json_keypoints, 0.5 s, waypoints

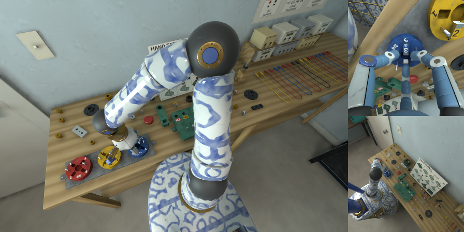R 314 193 76, 11 -9 -99, 96 28 8, 27, tips 0 -23 147, 15 10 148, -20 11 146. Base. Head -22 55. Camera 6 124 675, 53 -21 -82, -37 -93 0
{"arm": {"points": [301.3, 204.1, 195.2, 291.7, 186.4, 74.6, 336.7, 199.6, 78.2], "thumb": [0.0, -23.2, 147.0], "index": [15.4, 9.6, 148.0], "middle": [-20.2, 11.4, 146.4]}, "base": [0.0, 0.0, 0.000], "head": [-0.382, 0.959]}

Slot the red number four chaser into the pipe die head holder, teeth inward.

{"arm": {"points": [404.7, 225.5, 218.6, 389.9, 198.9, 97.5, 442.4, 244.3, 101.0], "thumb": [0.0, -33.1, 146.0], "index": [28.4, 16.0, 146.9], "middle": [-28.0, 16.8, 146.4]}}
